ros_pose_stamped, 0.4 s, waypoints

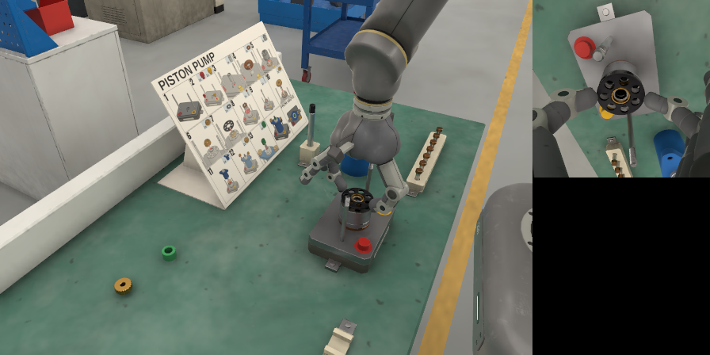R 340 -200 102, 0 0 -100, 91 -42 0, 55, tips 0 -41 165, 30 105 172, 0 38 166, -30 107 170. Base. Camera 270 418 609, 30 -73 -61, -93 -37 -1
pose: {position: {x: 0.3403, y: -0.1997, z: 0.1022}, orientation: {x: -0.843, y: -0.538, z: -0.001, w: 0.002}}
gripper: {position: 0.0550}
thumb: {thumb_x: 0.0000, thumb_y: -0.0406, thumb_z: 0.1648}
index: {index_x: 0.0303, index_y: 0.1052, index_z: 0.1716}
middle: {middle_x: 0.0000, middle_y: 0.0377, middle_z: 0.1656}
ring: {ring_x: -0.0303, ring_y: 0.1073, ring_z: 0.1705}
base: {forward: 0.0000, left: 0.0000, turn_left: 0.000}

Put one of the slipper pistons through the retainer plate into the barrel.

pose: {position: {x: 0.3403, y: -0.2003, z: 0.1096}, orientation: {x: -0.843, y: -0.538, z: -0.001, w: 0.002}}
gripper: {position: 0.0549}
thumb: {thumb_x: 0.0000, thumb_y: -0.0406, thumb_z: 0.1646}
index: {index_x: 0.0303, index_y: 0.1085, index_z: 0.1696}
middle: {middle_x: 0.0000, middle_y: 0.0377, middle_z: 0.1657}
ring: {ring_x: -0.0303, ring_y: 0.1106, ring_z: 0.1684}
